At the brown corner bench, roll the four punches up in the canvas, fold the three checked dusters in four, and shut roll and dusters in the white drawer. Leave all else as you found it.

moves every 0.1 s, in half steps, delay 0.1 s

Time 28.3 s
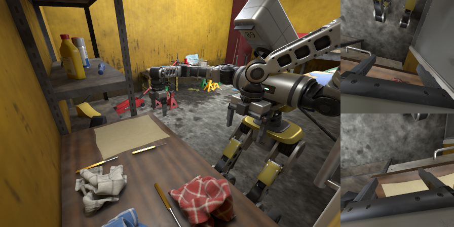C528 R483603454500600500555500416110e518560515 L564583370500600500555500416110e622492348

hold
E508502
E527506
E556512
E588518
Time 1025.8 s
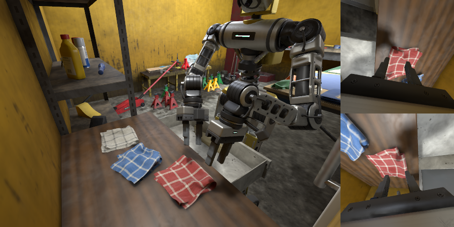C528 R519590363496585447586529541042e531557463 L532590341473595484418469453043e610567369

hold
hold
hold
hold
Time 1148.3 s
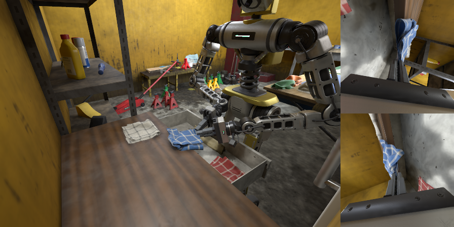C528 R530609414429531436523595520003e543578515 L530609407406531517470405505004e650572385

L503496499
L507498497
L512500496500498500500
L516500496500498500504
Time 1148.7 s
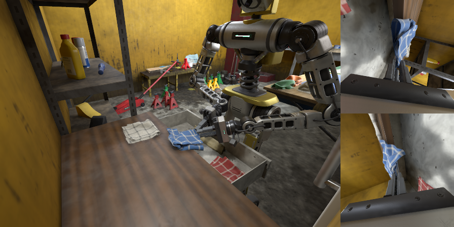C528 R530609414429531436523595521003e543578515 L530608406406531517470405505013e650572385

L521500496500498500500
L521500492500498500506
L519500484500494500500
L517502473500490500509
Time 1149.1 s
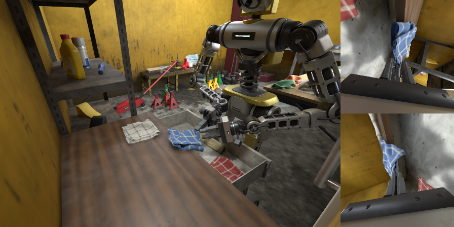C528 R530609414429531436523595521003e543578515 L535608405406531515469405505023e654570386

L519502462499488502500
L518502455501486503508
L514502454501484503500
L508502456501484503504
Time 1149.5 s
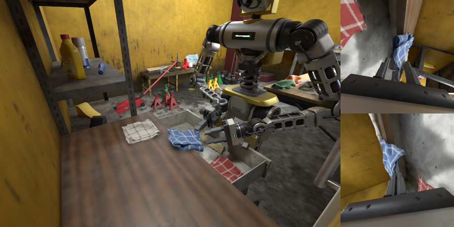C528 R530609414430531436523595521003e543578515 L539609397405530507470405502040e659569389

L503502457499484502500
L496502460499484502500
L493502470501488503500
L492500479501492503500
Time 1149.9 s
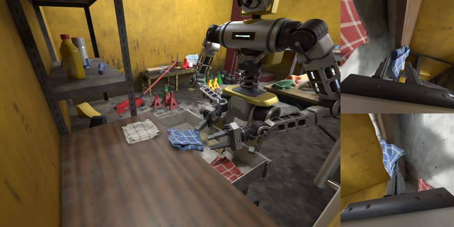C528 R530609414429531436523595521003e543578515 L539609388404529495471404499044e660570395

L495500490500494500500
L499500497500498500503
L500500500500500500500
hold
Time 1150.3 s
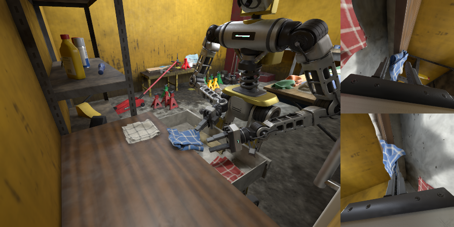C528 R530609414429531436523595521003e543578515 L538609385404528492473404497047e659571397

hold
hold
L497506501
L496514500500498500497
L493518500500496500500
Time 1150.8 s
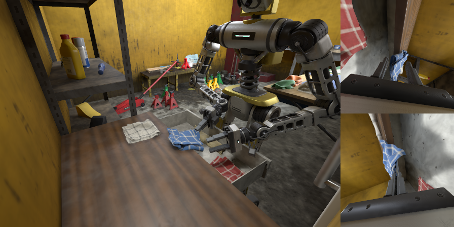C528 R530609414429531436523595521003e543578515 L538610385404528492472404497047e659572397

L488520500500494500500
L480512497
L476504497
L472502497
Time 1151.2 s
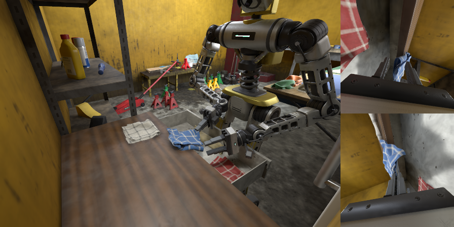C528 R530609414429531436523595521003e543578515 L534613385405527489473404497044e654575400

L469500497500500500497
L473500498
L482500498500500500478
L491498499
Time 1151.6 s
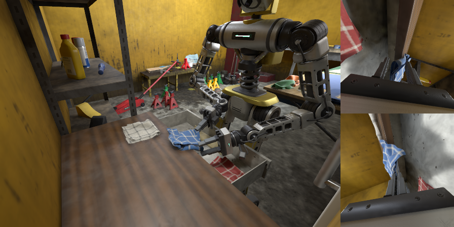C528 R530609414429531436523595521003e543578515 L529614384405527489473404497044e649577399

L498496499500500500466
L500496500
L501496498500500500497
hold
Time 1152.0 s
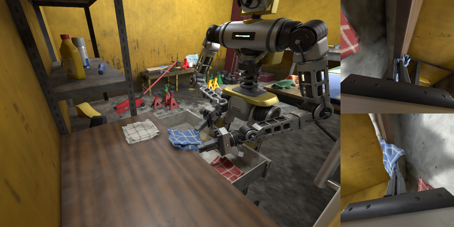C528 R530609414429531436523595521003e543578515 L528613384404527489473404497007e649577399

L500500500500498500505
L500500500500498500495
hold
hold
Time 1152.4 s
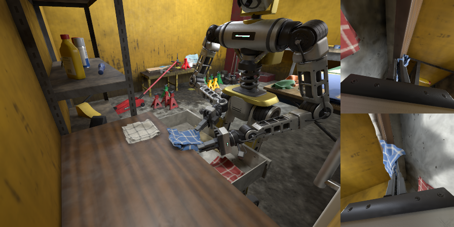C528 R530609414429531436523595521003e543578515 L528613384405527488473404496005e649577400

hold
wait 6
R499496502496500495500 L499496502499500497500
R496492502491500492500 L499490502497500493500
R492486505486500489500 L498484503497498489500e500502516
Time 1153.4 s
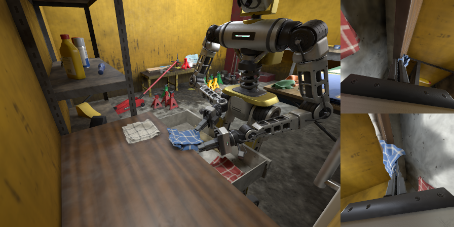C528 R530609414430531436525595519003e543578515 L528612384405528488472404497003e649577400

R489482503483500485500 L496478502496496488500e497506524
R487478502482500484500 L496474502496496488500e495506520
R486474503482500484500 L497472501497496486500e492504516
R485472502487498483500 L495472501498496485500e487506518
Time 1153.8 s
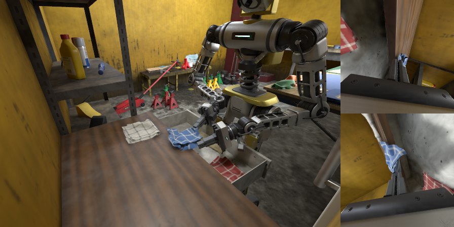C528 R528605414433530432534594508003e541577519 L527608385408536485464407499003e649578403

R483470501493496481500 L493470503500494484500
R481468500497494482500 L492466502502492482500
R479466499502494482500 L490462501502492482500
R477464500504494482500 L488462500503492480500
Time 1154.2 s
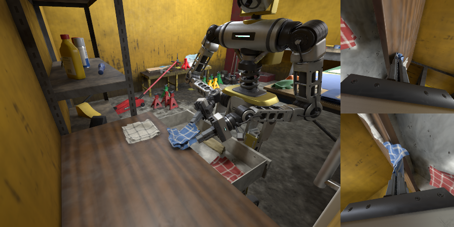C528 R524598415440536428548588504003e534573523 L526600385415548480451413497003e643580408

R477462500505492480500 L488462500503492480500
R478462498504492482500 L491462499504490482500
R479464496505492484500 L491462499505490484500
R479466496507492485500 L490464501505490484500
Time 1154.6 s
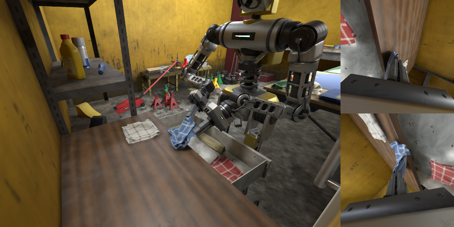C528 R519590415449545427559581509003e527569524 L524592385423559477441419492003e634582410

R479466496507492485500 L490464501507490485500
R479466496507492485500 L490464501507492485500
R479464496507492485500 L489464498507492485500e436496489
R479464496507490485500 L489464498506490487500e437494476
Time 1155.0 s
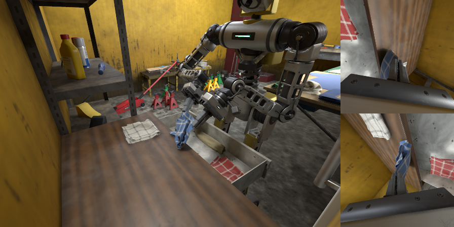C528 R514582414460555426567572517003e516561523 L521583385432569474433428483003e618582410

R479466496506490487500 L490466496504490486500e438492479
R483472497505494489500 L492472498503492488500
R489480495502496492500 L496478500504496490500
R495492497 L497490501503498495500
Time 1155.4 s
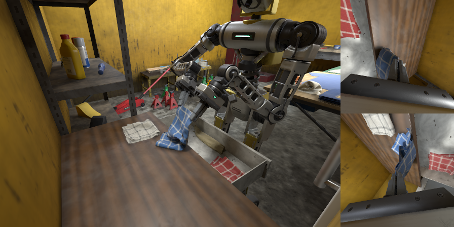C528 R510575413470561426572565524003e510555522 L519576385441576472428435476003e607580407

R498498499501500498500
L500500500
hold
hold
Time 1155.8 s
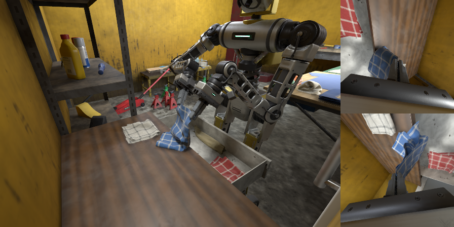C528 R510574413471561427573564525003e510554522 L519575385442577473427436475003e606580407

hold
hold
hold
hold
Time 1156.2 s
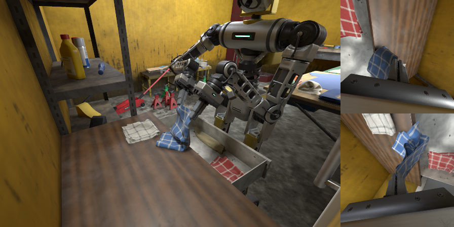C528 R510574413471561427573564525003e510554522 L519575385442577473427436475003e606580407

hold
hold
hold
L498500499
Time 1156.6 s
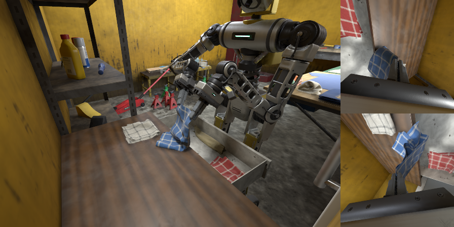C528 R510574413471561427573564525003e510554522 L519576385442577473427436475003e606580407

R494500499 L495500497 B498500500
R489500495 L490500494 B495500500
R486498492 L486498492 B492500500
R484498488 L483498490 B489500500
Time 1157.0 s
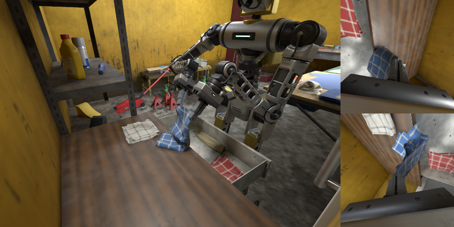C528 R509574413471561427573564525003e510554522 L519576384442577473427436475003e606580407

R480500487 L480500487 B487500500
R478500486 L480500487 B486500500
R478500486e489488491 L480500487 B487500500
R480498487 L480500487 B488500500
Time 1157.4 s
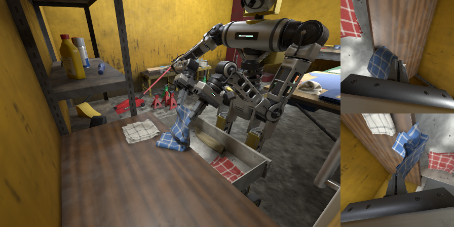C528 R510574413471561427573564525003e514552523 L519576385442577473427436476003e607578408

R483500490 L481500489 B490500500
R488500493 L486500492 B492500500
R493500496 L493500496 B495500500
hold
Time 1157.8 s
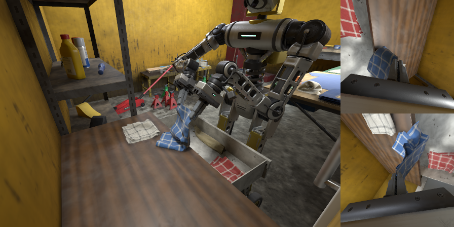C528 R510574413471561427573564525003e516551524 L519576385442577473427436475003e608577409

R498500499
hold
hold
hold
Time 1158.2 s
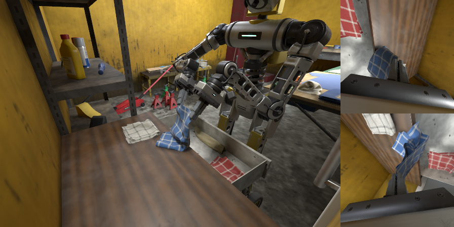C528 R510574413471561427573564525003e516551524 L519576385442577473427436475003e608577409

hold
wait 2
Le503500488
Le509494451
Le514488420
